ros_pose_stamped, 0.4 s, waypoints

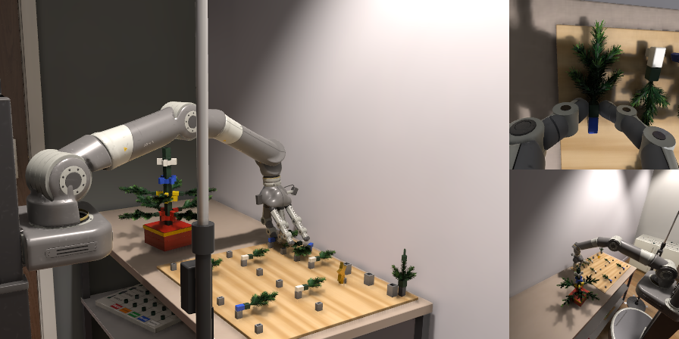R 789 205 807, 7 -8 -99, 6 -99 8, 9, tips 0 -18 176, 30 125 157, 0 14 179, -30 125 157. Base. Camera -204 -1408 1436, 48 85 -21, 87 -49 1
pose: {position: {x: 0.7890, y: 0.2046, z: 0.8065}, orientation: {x: 0.998, y: 0.032, z: 0.033, w: 0.039}}
gripper: {position: 0.0089}
thumb: {thumb_x: 0.0000, thumb_y: -0.0177, thumb_z: 0.1765}
index: {index_x: 0.0303, index_y: 0.1250, index_z: 0.1567}
middle: {middle_x: 0.0000, middle_y: 0.0145, middle_z: 0.1789}
ring: {ring_x: -0.0303, ring_y: 0.1248, ring_z: 0.1569}
base: {forward: 0.0000, left: 0.0000, turn_left: 0.000}

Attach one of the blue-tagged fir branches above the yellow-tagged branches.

pose: {position: {x: 0.7892, y: 0.2048, z: 0.8442}, orientation: {x: 0.998, y: 0.032, z: 0.033, w: 0.039}}
gripper: {position: 0.0000}
thumb: {thumb_x: 0.0000, thumb_y: 0.0021, thumb_z: 0.1659}
index: {index_x: 0.0303, index_y: 0.1167, index_z: 0.1639}
middle: {middle_x: 0.0000, middle_y: -0.0175, middle_z: 0.1610}
ring: {ring_x: -0.0303, ring_y: 0.1165, ring_z: 0.1641}
base: {forward: -0.0001, left: 0.0000, turn_left: 0.000}
